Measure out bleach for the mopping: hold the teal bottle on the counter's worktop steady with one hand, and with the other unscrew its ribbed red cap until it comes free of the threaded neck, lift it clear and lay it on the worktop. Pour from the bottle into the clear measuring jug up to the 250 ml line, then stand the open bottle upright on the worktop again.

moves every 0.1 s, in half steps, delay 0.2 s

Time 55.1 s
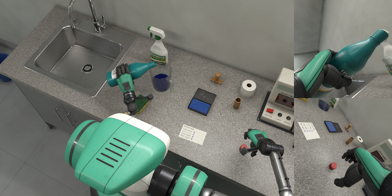C558 R595832390500600500489500599071t515504624i521590626m504589625r488590622l472591608e587754289 L452827498490539591522591464055t518489624i520419625m503420625r487418621l472410609e400833387

L500500500500500500500
L502502499501500497500
L503506501500500493500
L504514499500502483500
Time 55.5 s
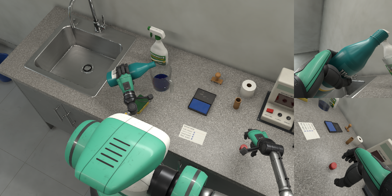C558 R595832390500600500489500599071t515504624i521590626m504589625r488590622l472591608e587754289 L452827498490539592522590464055t518489624i520419625m503420625r487418621l472410609e400833387

L506520501500502476500
L507524500500502468500
L507522500501502466500
L509518499502502464500
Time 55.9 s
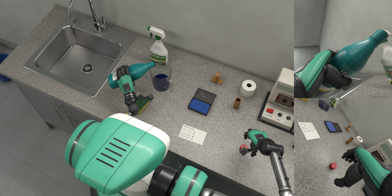C558 R595832390500600500489500599071t515504624i521590626m504589625r488590622l472591608e587754289 L454831499497540592536586464055t518489624i520419625m503420625r487418621l472410609e403834386

L508512502502502464500
L508506502502502464500
L506500501502504464500
L502496499501510466500
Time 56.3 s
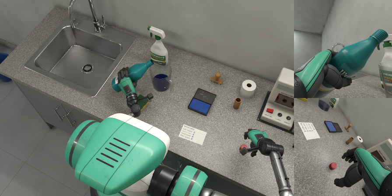C558 R595832390500600500489500599071t515504624i521590626m504589625r488590622l472591608e587754289 L456834499510537592558573465055t518489624i520419625m503420625r487418621l472410609e407836385

L496492498499514470500
L489490498495520472500e463494492
L486488497494524473500e453490491
L486486497494526473500e450486491
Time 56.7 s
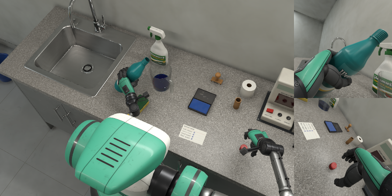C558 R595832390500600500489500599071t515504624i521590626m504589625r488590622l472591608e587754289 L456833499528534590569558456055t518489624i520419625m503420625r487418621l472410609e404835383

L488488496494526473500
L486488497493526476500
L486488497493526476500
L486486497495526475500
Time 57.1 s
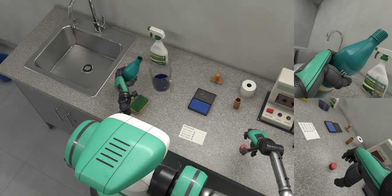C558 R595832390500600500489500599071t515504624i521590626m504589625r488590622l472591608e587754289 L454831498547531582569544443055t518489624i520419625m503420625r487418621l472410609e394832381

L486488497494526473500
L487492499494526473500
L487494499492526474500
L487500499492526474500e487494485
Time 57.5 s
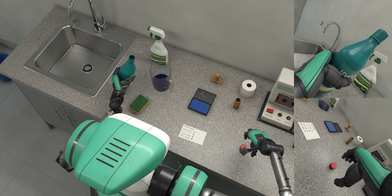C558 R595832390500600500489500599071t515504624i521590626m504589625r488590622l472591608e587754289 L453829497566524571565529429055t518489624i520419625m503420625r487418621l472410609e386829380

L486502497492526474500
L486510497495524475500
L487512499494522477500
L490520500495518482500
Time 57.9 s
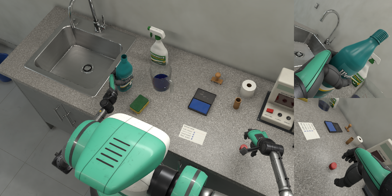C558 R595832390500600500489500599071t515504624i521590626m504589625r488590622l472591608e587754289 L451829497581513557555514418055t518489624i520419625m503420625r487418621l472410609e384828377

L493520500495514486500
L494518499499508491500
L497512499
hold
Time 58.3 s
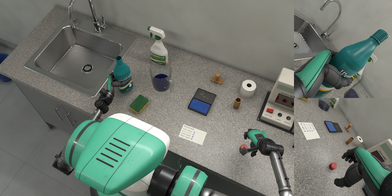C558 R595832390500600500489500599071t515504624i521590626m504589625r488590622l472591608e587754289 L449833496588505547547506412055t518489624i520419625m503420625r487418621l472410609e386829376

L502502499
hold
hold
hold
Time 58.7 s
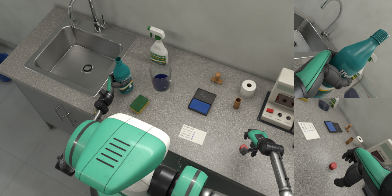C558 R595832390500600500489500599071t515504624i521590626m504589625r488590622l472591608e587754289 L449834496588505548547506412055t518489624i520419625m503420625r487418621l472410609e387830375

L500502500
L498504501
L498510501
L497512499499500503500
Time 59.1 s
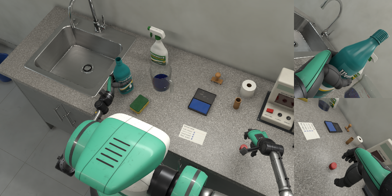C558 R595832390500600500489500599071t515504624i521590626m504589625r488590622l472591608e587754289 L449835497588505548547506412055t518489624i520419625m503420625r487418621l472410609e388830375

L497516499
L497514502501500504500
L498512501
L498506501
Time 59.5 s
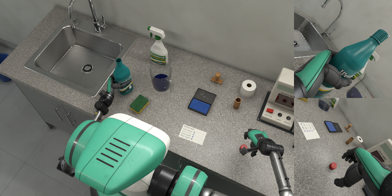C558 R595832390500600500489500599071t515504624i521590626m504589625r488590622l472591608e587754289 L449838497588507547547507412055t518489624i520419625m503420625r487418621l472410609e390831374

hold
L500500500
hold
hold
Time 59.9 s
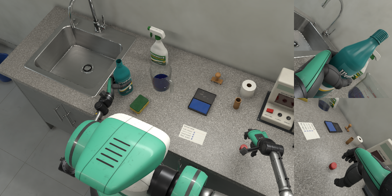C558 R595832390500600500489500599071t515504624i521590626m504589625r488590622l472591608e587754289 L449839497588507548547507412055t518489624i520419625m503420625r487418621l472410609e391832374

Lt500476497i500514499m500508499r500503500
Lt499500500i500501500m500501500r500501500
Lt500501500i500499500m500499500r500499500l500499500
Lt500501500i500499500m500498500r500498500l500498499
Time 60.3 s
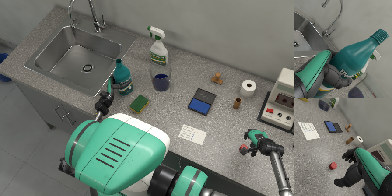C558 R595832390500600500489500599071t515504624i521590626m504589625r488590622l472591608e587754289 L449839497588507548547507412057t518490624i520418625m503419626r487418622l472410609e391832374

Lt500501500i500498500m500498500r500497500l500497499
R500500500 Lt500501500i500498500m500497500r500497500
Lt499507500i500492500m500492500r500492500l500491496
Lt498511500i501487500m501488500r500487500l500491496
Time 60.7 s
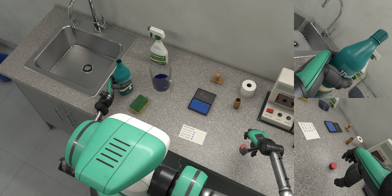C558 R595832390500600500489500599071t515504624i521590626m504589625r488590622l472591608e587754289 L449839497588507547547507412062t518493624i520416625m503417626r487415621l472409608e390831374

Lt498512500i501487500m501487499r501488500l500492496
Lt498507500i501493500l500493496
L500500500l499496498
Lt499499500m500499500
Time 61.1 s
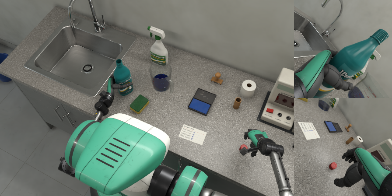C558 R595832390500600500489500599071t515504624i521590626m504589625r488590622l472591608e587754289 L449839497588507547547507412088t516505624i521401626m504403625r488402622l473401605e390831374

L499500498t499504500i500496500m500495501r500495500l499495497
L495500496i500495499m500494500r500494500
L488500493m500496500r500496500
L482498491t501504499i500496499m500496500r500496500
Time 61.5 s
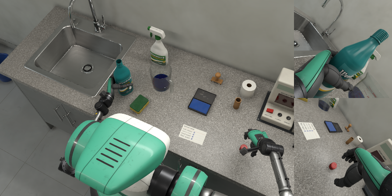C558 R595832390500600500489500599071t515504624i521590626m504589625r488590622l472591608e587754289 L448839497588507548547507412096t515509624i521398625m504398626r488397622l472398604e390831374

L473498485t501503499m500497500
L462496480
L453494474
L446488471
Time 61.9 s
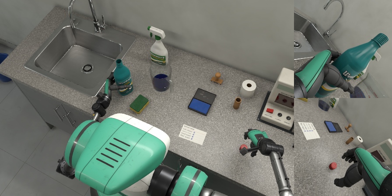C558 R595832390500600500489500599071t515504624i521590626m504589625r488590622l472591608e587754289 L443839494588507548547507412096t516512623i521394624m504394625r488393622l473399604e388830370

L445476470
L445464470
L449452472
L457448476
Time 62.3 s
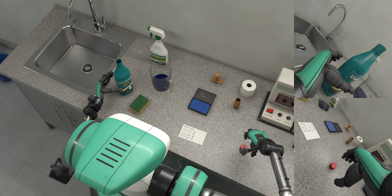C558 R595832390500600500489500599071t515504624i521590626m504589625r488590622l472591608e587754289 L431833487588507548547507412096t516513623i521394624m504394625r488393622l473399604e380825364

L466452482
L478464489e469470490
L488478493e479480495
L496490498
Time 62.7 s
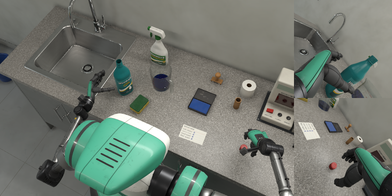C558 R595832390500600500489500599071t515504624i521590626m504589625r488590622l472591608e587754289 L425824484588507548547507412096t516513623i521394624m504394625r488393622l473399604e372818360

hold
hold
hold
hold
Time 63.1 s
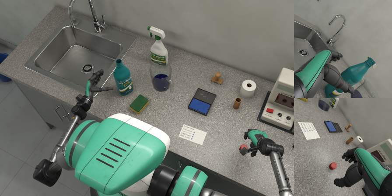C558 R595832390500600500489500599071t515504624i521590626m504589625r488590622l472591608e587754289 L425824484588507547547507412096t516513623i521394624m504394625r488393622l473398604e370816360

hold
hold
hold
hold
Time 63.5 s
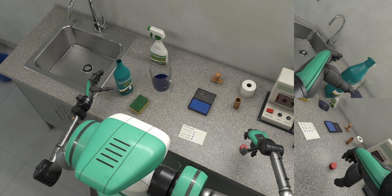C558 R595832390500600500489500599071t515504624i521590626m504589625r488590622l472591608e587754289 L425824484588507547547507412096t516513623i521394624m504394625r488393622l473398604e370817360

hold
hold
hold
hold
